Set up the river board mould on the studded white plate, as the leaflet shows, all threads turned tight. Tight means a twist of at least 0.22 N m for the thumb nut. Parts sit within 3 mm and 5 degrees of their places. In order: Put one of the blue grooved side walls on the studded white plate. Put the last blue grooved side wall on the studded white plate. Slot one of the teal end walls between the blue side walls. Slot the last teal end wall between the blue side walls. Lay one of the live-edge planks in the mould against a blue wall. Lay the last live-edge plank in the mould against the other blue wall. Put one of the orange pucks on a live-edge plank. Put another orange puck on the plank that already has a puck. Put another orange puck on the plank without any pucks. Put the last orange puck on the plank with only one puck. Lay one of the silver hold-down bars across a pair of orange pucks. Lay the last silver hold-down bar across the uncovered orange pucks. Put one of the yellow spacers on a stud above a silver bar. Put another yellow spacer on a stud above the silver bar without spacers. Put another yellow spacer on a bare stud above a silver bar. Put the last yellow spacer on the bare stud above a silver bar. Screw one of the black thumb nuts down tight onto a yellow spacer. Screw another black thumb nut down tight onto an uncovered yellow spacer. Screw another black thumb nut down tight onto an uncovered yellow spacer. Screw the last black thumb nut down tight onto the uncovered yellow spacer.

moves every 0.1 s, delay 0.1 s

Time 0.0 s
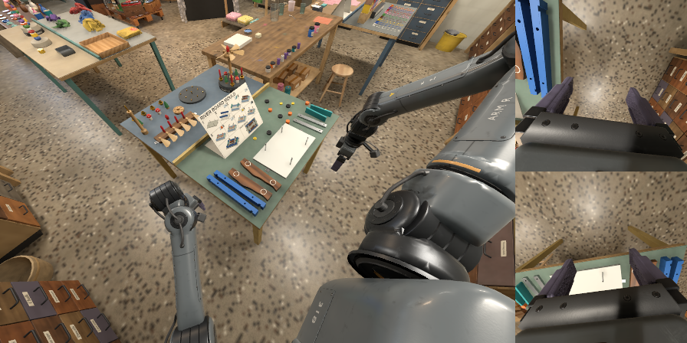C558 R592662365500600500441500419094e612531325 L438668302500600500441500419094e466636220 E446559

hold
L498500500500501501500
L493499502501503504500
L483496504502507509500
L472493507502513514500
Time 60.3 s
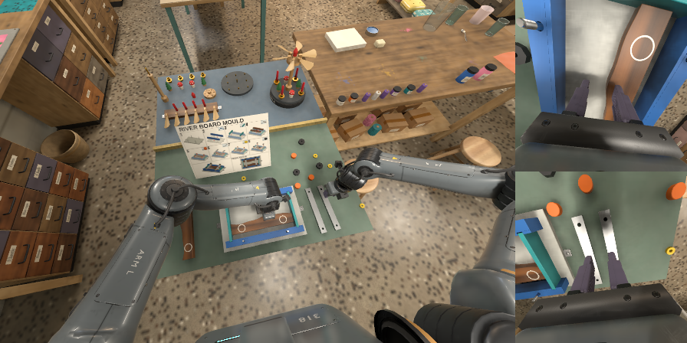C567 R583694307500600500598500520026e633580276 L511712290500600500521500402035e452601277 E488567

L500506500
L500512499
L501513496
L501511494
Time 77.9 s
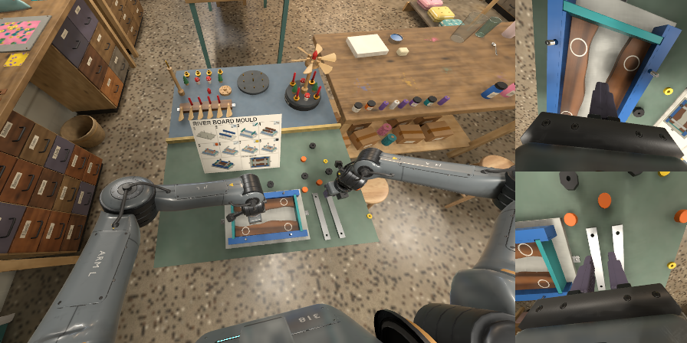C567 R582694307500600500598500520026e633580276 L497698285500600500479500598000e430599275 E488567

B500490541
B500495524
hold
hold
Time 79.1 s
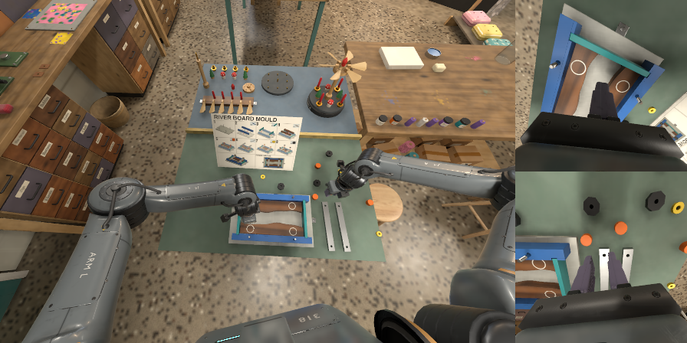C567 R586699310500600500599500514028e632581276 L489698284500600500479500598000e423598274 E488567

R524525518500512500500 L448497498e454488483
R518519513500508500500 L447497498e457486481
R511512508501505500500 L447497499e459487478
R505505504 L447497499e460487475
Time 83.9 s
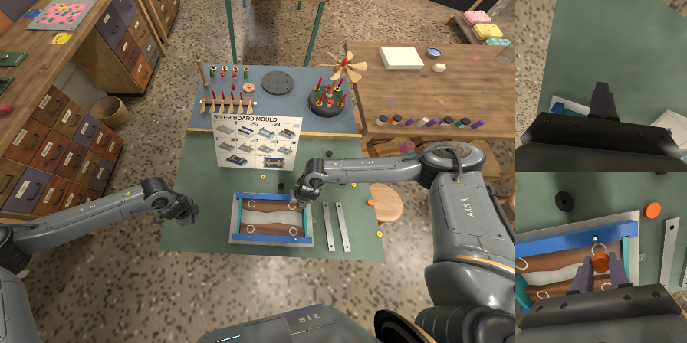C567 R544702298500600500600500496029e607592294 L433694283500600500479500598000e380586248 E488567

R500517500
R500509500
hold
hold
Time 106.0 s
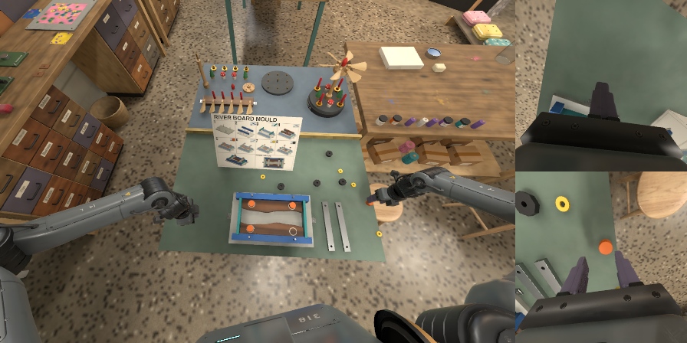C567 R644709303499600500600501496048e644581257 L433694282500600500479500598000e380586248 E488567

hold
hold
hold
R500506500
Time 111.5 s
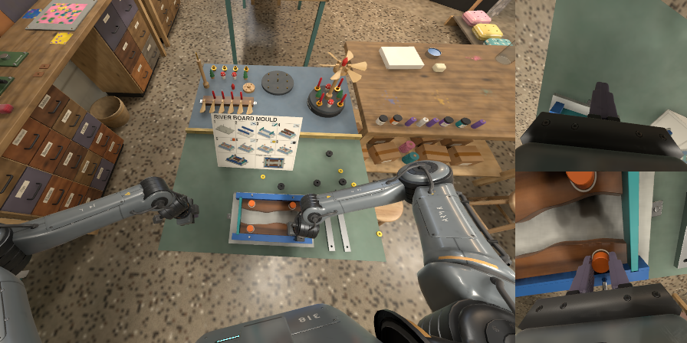C567 R543711268500600500600500496029e606606289 L433694282500600500479500598000e380586248 E488567

hold
R500501501
hold
hold
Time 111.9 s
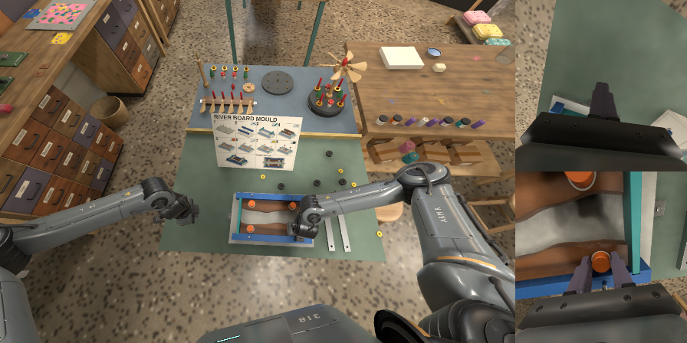C567 R543713268500600500600500496042e606606289 L433694282500600500479500598000e380586248 E488567

hold
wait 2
R500493500
R503487500
R513481503
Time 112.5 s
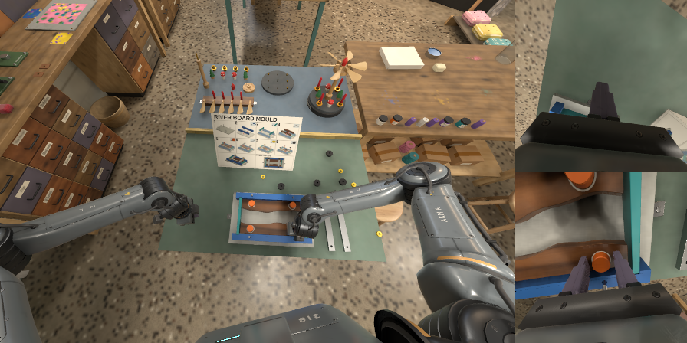C567 R543712268500600500600500496044e606606289 L433694282500600500479500598000e380586248 E488567

R526480506500499500500
R538487510
R546497511500499499500e541477477
R548501512500498500500e538477473 L500500500
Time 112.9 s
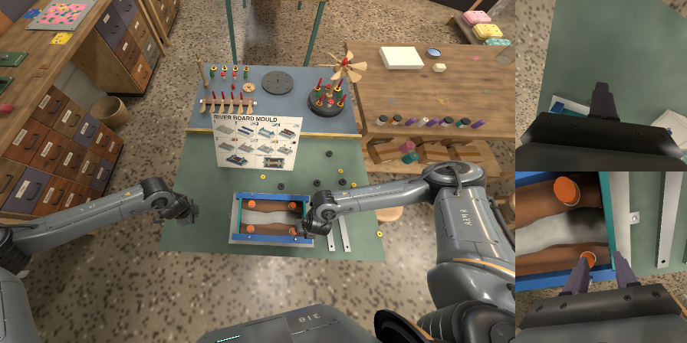C567 R553705271500600500600500496044e618598285 L433694283500600500479500598000e380586248 E488567

R548501512
R548501512500499500500
R548501512
R548501513500499500500
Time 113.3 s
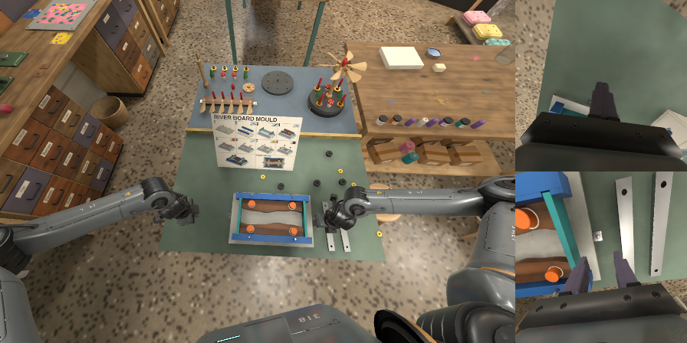C567 R574705276500600500600500499044e634589272 L433694283500600500479500598000e380586248 E488567

R548501512500498500500
R545501511
R541501510500499500500
R529501508
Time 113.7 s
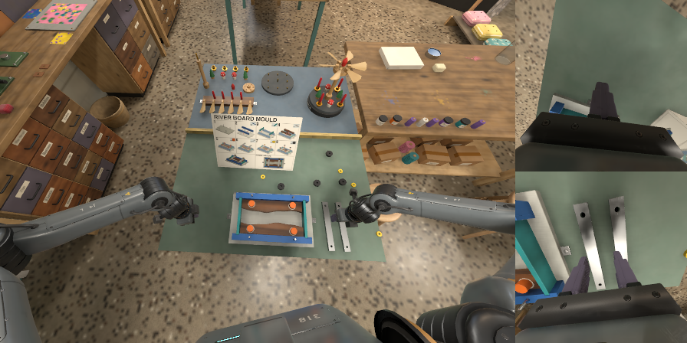C567 R593706281500600500600500501044e643582259 L433694283500600500479500598000e380586248 E488567

R517501505
R507501502
hold
hold
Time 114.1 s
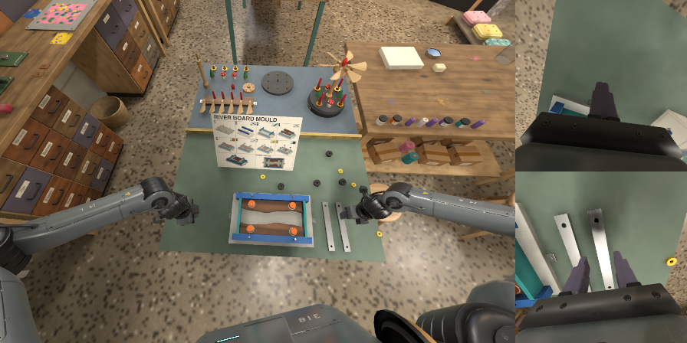C567 R604706284500600500600500501044e645580255 L433694283500600500479500598000e380586248 E488567

R500500500
R500501500
R500505498
R500511496
R500520492500499500500
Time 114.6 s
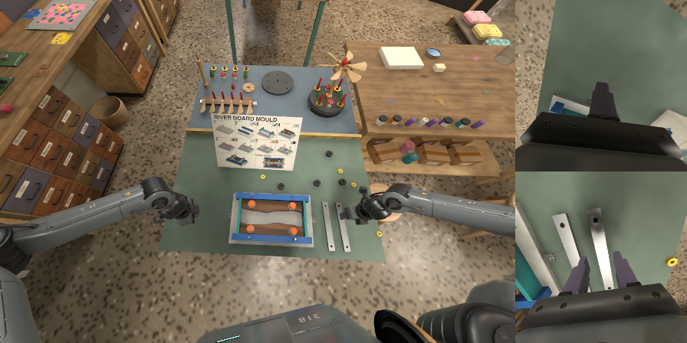C567 R605708283500600500600500501044e645581255 L433694283500600500479500598000e380586248 E488567

R500526491
R500527493
R501524496
R501519498
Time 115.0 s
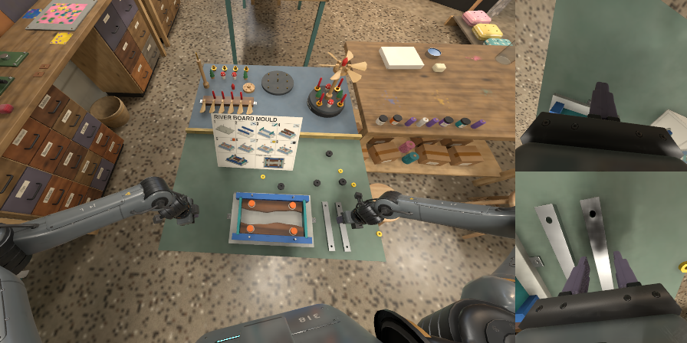C567 R605719280500600500600500502044e643586259 L433694283500600500479500598000e380586248 E488567

R500514499
R499507500
hold
hold
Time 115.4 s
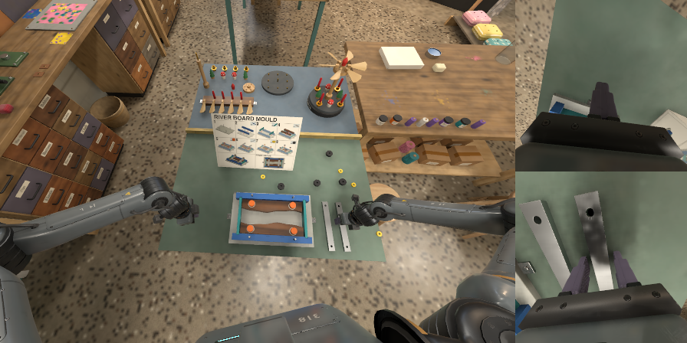C567 R605724280500600500600500502044e640589262 L433694283500600500479500598000e380586248 E488567

R500500500500500500460
R500500500500500500460
R500500500500500500460
hold
R500500500500500500468
hold
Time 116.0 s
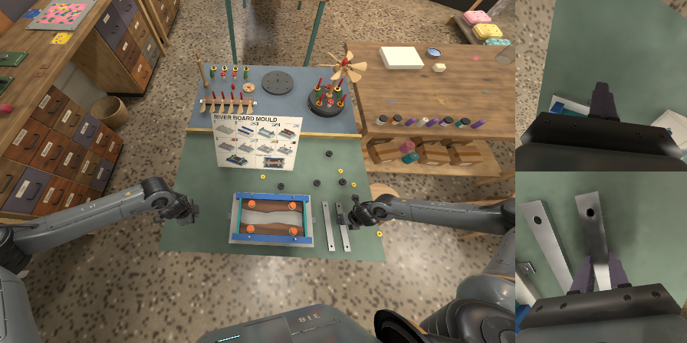C567 R605724280500600500600500502028e640589262 L433694283500600500479500598000e380586248 E488567

hold
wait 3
R499493500
R496485501
R484479503500501500500
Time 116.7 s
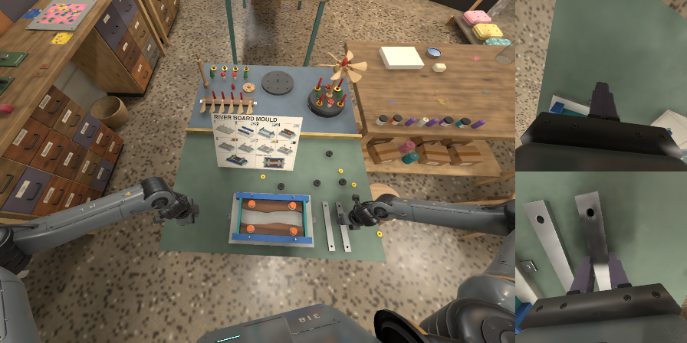C567 R604723280500600500600500502028e641589261 L433694283500600500479500598000e380586248 E488567

R469475505
R457477506500501500500
R452480507
R451480506499501500500
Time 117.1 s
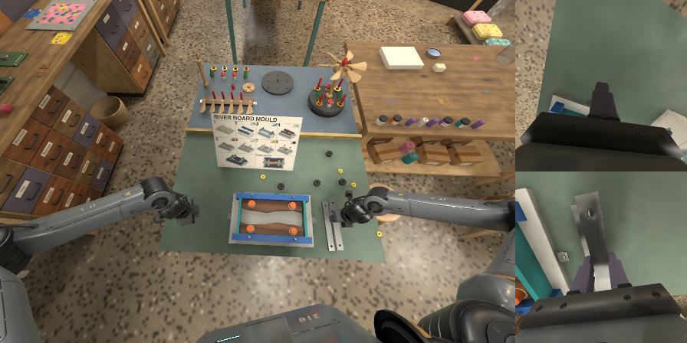C567 R590712282500600500600500500028e640587263 L433694283500600500479500598000e380586248 E488567

R451480507499502500500
R451481507500502500500e473506533
R451481506
R451480506500501500500
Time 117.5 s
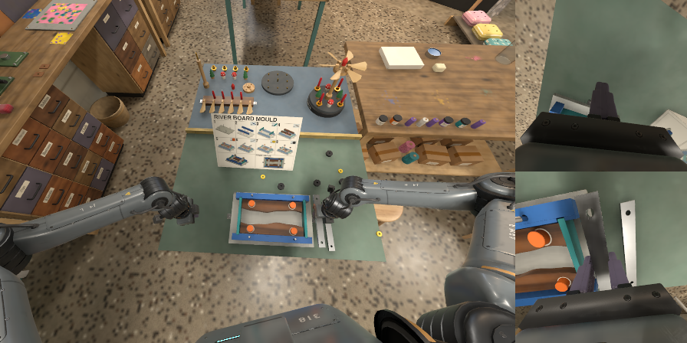C567 R568703285500600500600500498028e631590275 L433694283500600500479500598000e380586248 E488567

R452481506
R455484507500501500500
R462490505499502500500
R477501503
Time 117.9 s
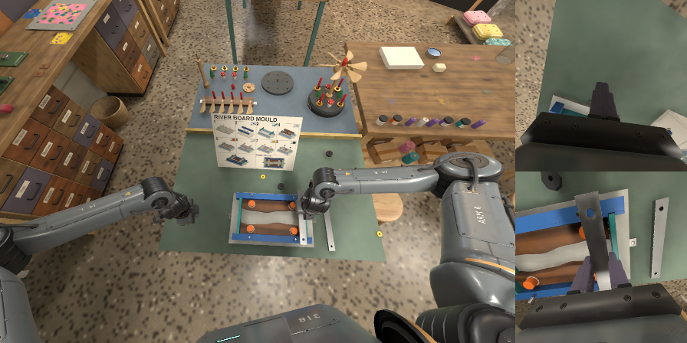C567 R547696287500600500600500496028e615593289 L433694283500600500479500598000e380586248 E488567

R492510501500500500500
R500508500
hold
hold
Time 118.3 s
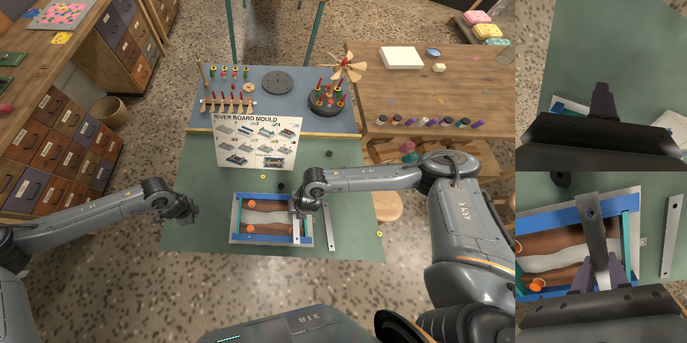C567 R543698288500600500600500496028e609596292 L433694282500600500479500598000e380586248 E488567

R500500500
hold
hold
R500504500
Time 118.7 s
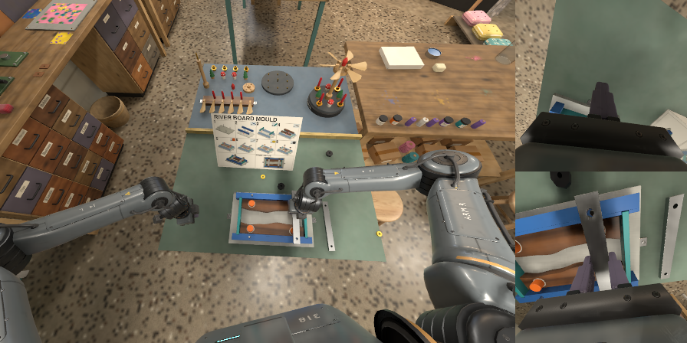C567 R543698288500600500600500496028e609596292 L433694283500600500479500598000e380586248 E488567

R501509499
R501511499
R500510500
hold
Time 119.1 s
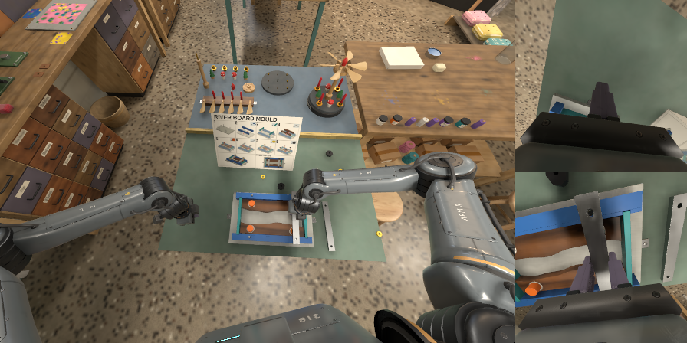C567 R544702288500600500600500496028e609598291 L433694283500600500479500598000e380586248 E488567

hold
R500499500
hold
R500500500
R500505500
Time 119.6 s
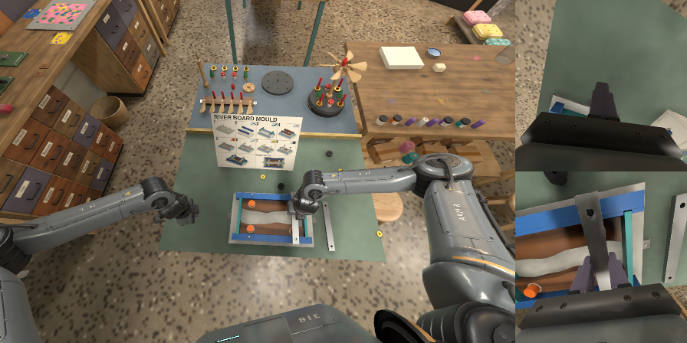C567 R543703288500600500600500496028e609599291 L433694283500600500479500598000e380586248 E488567

R500510500
R500511500
R500510500500500500516
R500506500
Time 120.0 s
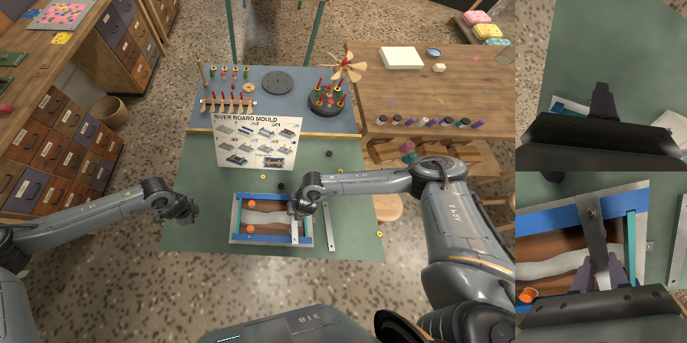C567 R543708287500600500600500496028e608600291 L433694283500600500479500598000e380586248 E488567

hold
hold
hold
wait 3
R501494500e500494502
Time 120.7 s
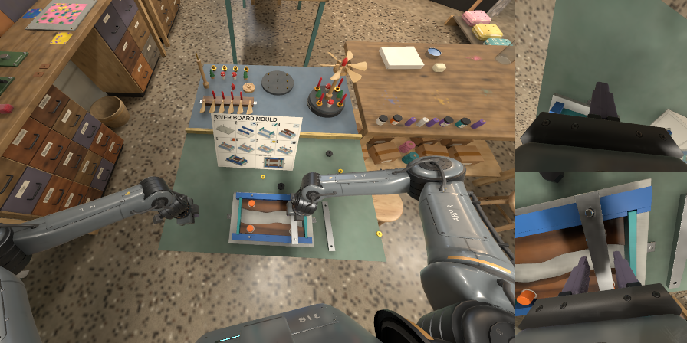C567 R543709287500600500600500496044e608601290 L433694283500600500479500598000e380586248 E488567

R504487500
R517485500
R532488498500499500500
R544495496
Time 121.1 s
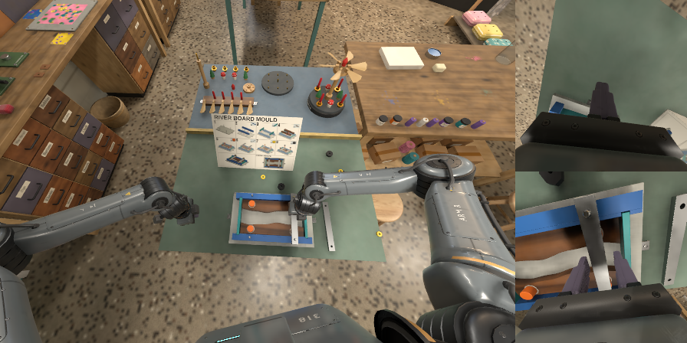C567 R546705287500600500600500496044e611598290 L433695283500600500479500598000e381586248 E488567

R549502496500499500500
R551505496500499500500
R550505496500499500500
R547504496500499500500
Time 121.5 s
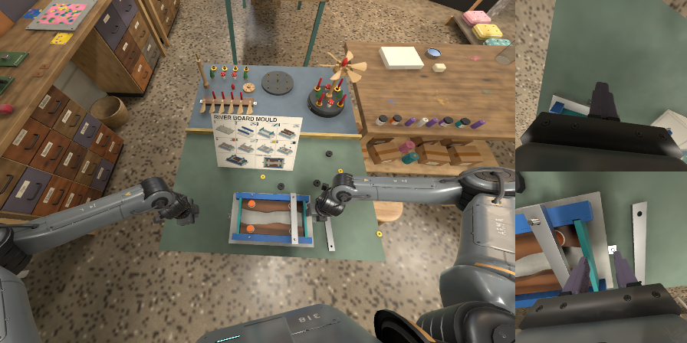C567 R567704286500600500600500498044e628592278 L433695283500600500479500598000e380586248 E488567

R543504496500499500500
R531503498500499500500
R518503499
R508502500
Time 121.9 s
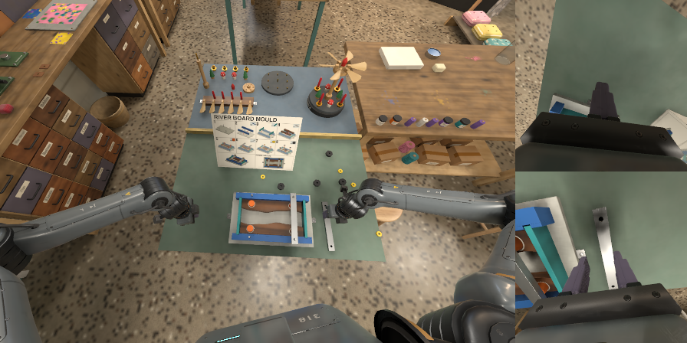C567 R585706284500600500600500499044e639587265 L433695283500600500479500598000e380586248 E488567

hold
hold
hold
R499505498
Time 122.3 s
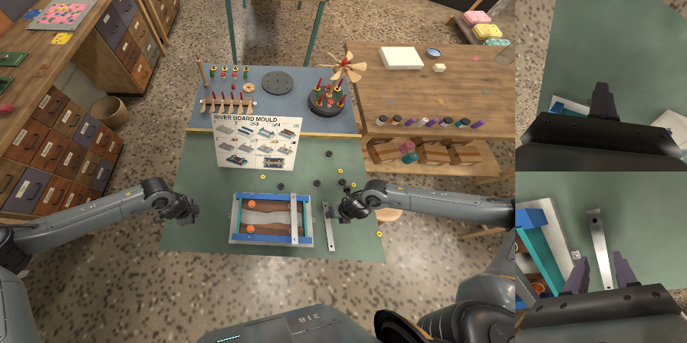C567 R588706284500600500600500499044e640586264 L433695283500600500479500598000e380586248 E488567

R499511496e496503506
R500520493
R500526492
R500528492
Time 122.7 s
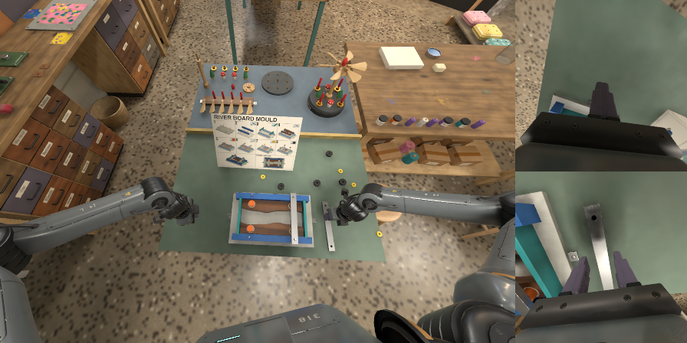C567 R587711283500600500600500499044e638588266 L433694283500600500479500598000e380586248 E488567

R500525496
R500518499
R500513500
R500507500
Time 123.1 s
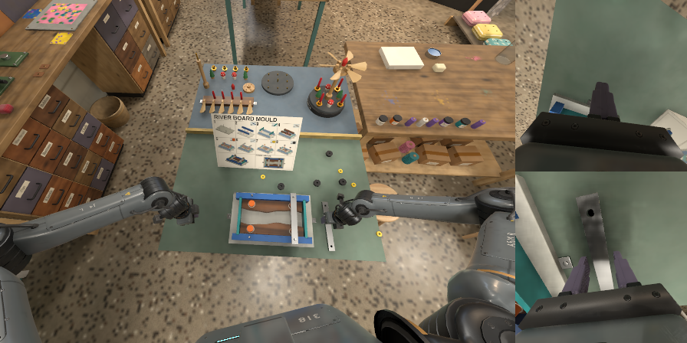C567 R587722281500600500600500499044e635594269 L433694283500600500479500598000e380586248 E488567

hold
hold
R501499500500500500460
R500500500500500500460
R500500500500500500460
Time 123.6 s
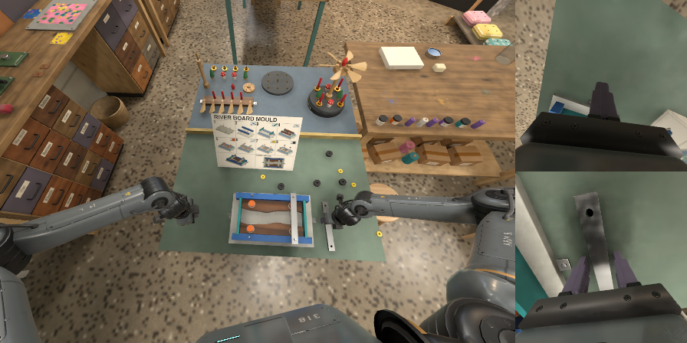C567 R587724280500600500600500499044e634595269 L433694283500600500479500598000e380586248 E488567

hold
hold
R500500500500500500464
hold
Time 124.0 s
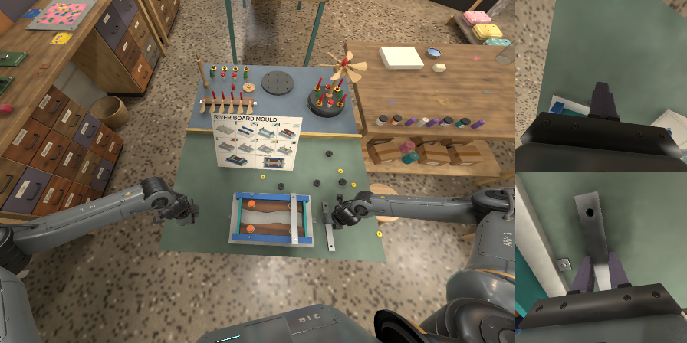C567 R587724280500600500600500499028e634595269 L433694283500600500479500598000e380586248 E488567

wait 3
R500493500
R499483500
R494469501
R487458502
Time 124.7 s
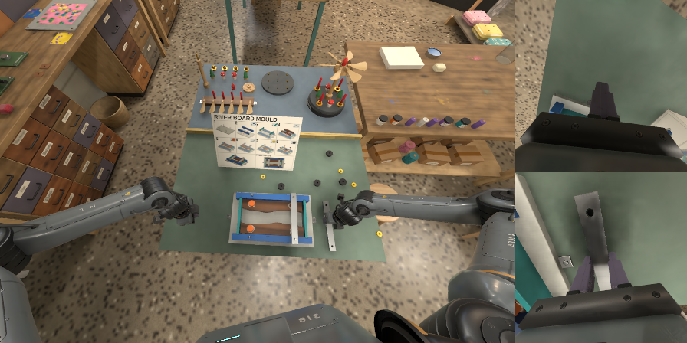C567 R587720280500600500600500499028e635593268 L433694283500600500479500598000e380586248 E488567

R474459503
R461467504e486497521
R452477505e473505533
R448484507500501500500e466510537
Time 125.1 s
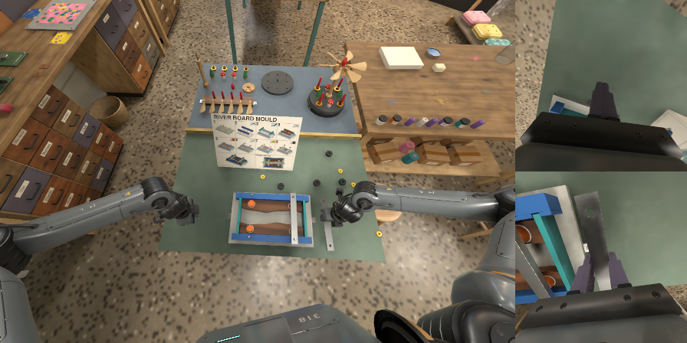C567 R576704281500600500600500499028e635588270 L433694282500600500479500598000e380586248 E488567

R447488506e460512537
R447489505e456510536
R446489505
R446489505499501500500
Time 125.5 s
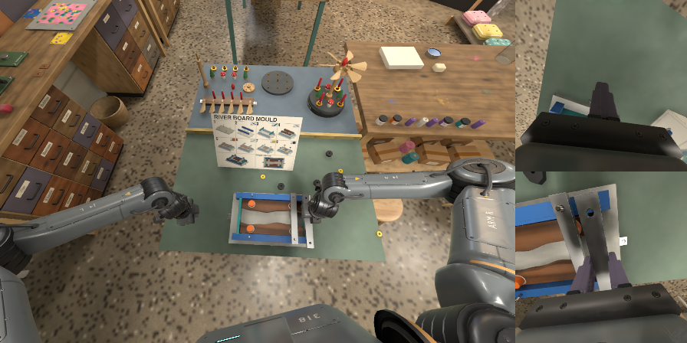C567 R556698284500600500600500498028e618593286 L433694283500600500479500598000e380586248 E488567

R447488506
R447488506
R447489505500501500500e445497521
R447489505e442487520
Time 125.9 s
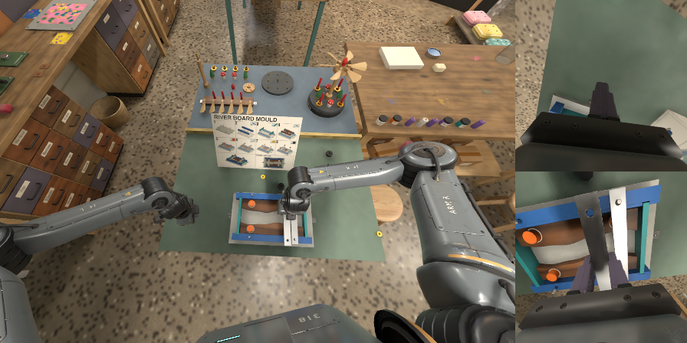C567 R529693286500600500600500497028e596596298 L433694283500600500479500598000e380586248 E488567

R447488506e441479517
R448489506e445485510
R453493505e454496503
R461500503500501500500e463502499
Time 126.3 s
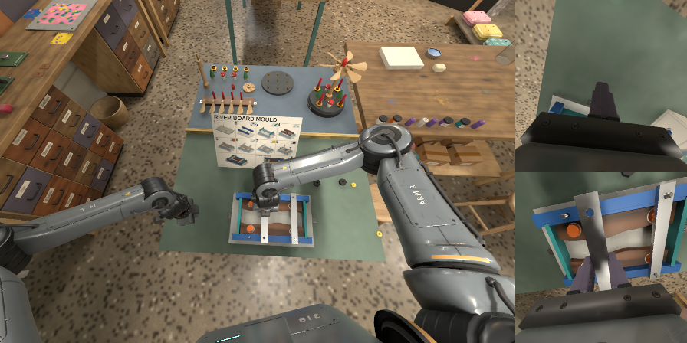C567 R509689288500600500600500497028e570590305 L433694283500600500479500598000e380586248 E488567

R475513502e474509496
R487525502e486514495
R496525501e494515495
R500518500e498509497
